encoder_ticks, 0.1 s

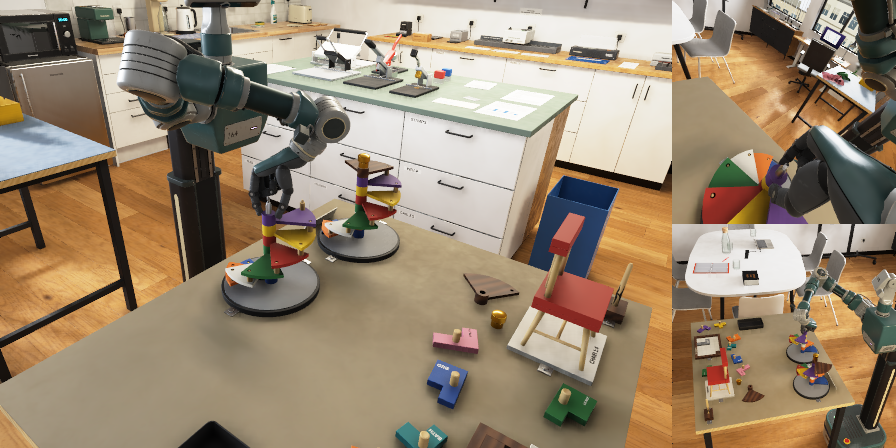R joints 122 37 -126 106 -56 108 41, 412 -212 185, 8 -23 -97, -94 -34 1, 16, tips 16 24 124, 15 65 126, 7 45 62, -10 43 56, -22 42 51. Torso joints 683. Base. Camera 1015 -834 623, -50 72 -48, 81 59 4
3438,2472,618,3249,1410,3275,2514,16,16,24,124,15,65,126,7,45,62,-10,43,56,-22,42,51,683,0,0,2048

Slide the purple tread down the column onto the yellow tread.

3466,2453,644,3250,1457,3298,2538,24,16,17,124,15,74,126,7,44,66,-10,41,59,-22,41,54,683,0,0,2048
